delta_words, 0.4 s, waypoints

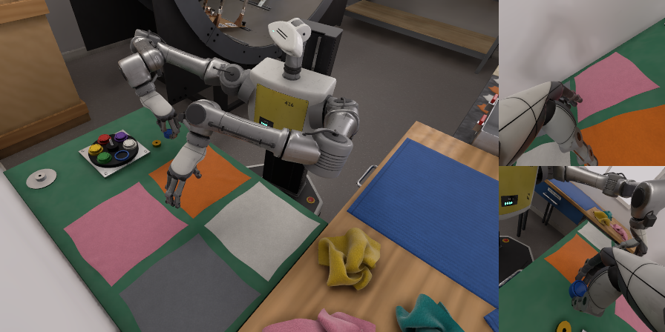R -247 686 827, 1 100 0, 77 -1 -64, 30, tips 15 27 134, 26 72 136, 7 73 135, -11 47 60. L -156 687 574, 0 100 0, 50 0 87, 104, tips 9 10 133, 25 -112 135, 7 -113 135, -11 -113 131. Base. Camera 1593, 4 71 70, 100 -6 0

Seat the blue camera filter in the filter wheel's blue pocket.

R left 117 up 1 near 57 tipaway 1 cw 26 close 15t502517496i498491498m500492497r500499500 L right 0
